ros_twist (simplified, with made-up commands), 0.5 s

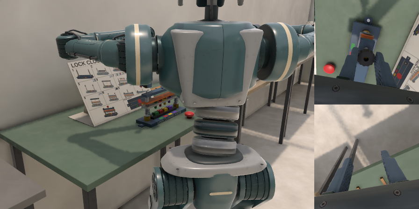R 420 -301 181, 0 0 -100, -50 86 0, 50. L 366 173 183, 0 1 -100, 70 71 1, 29. Base. Camera -816 237 502, 94 -9 -33, -10 -100 0

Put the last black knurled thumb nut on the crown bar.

right_twist: {linear: {x: 0.000, y: 0.000, z: 0.000}, angular: {x: 0.00, y: 0.00, z: 0.00}}
right_gripper: {position: 0.050}
left_twist: {linear: {x: -0.001, y: -0.001, z: -0.031}, angular: {x: 0.00, y: 0.02, z: -0.02}}
left_gripper: {position: 0.000}
cmd_vel: {linear: {x: 0.000, y: 0.000}, angular: {z: 0.000}}
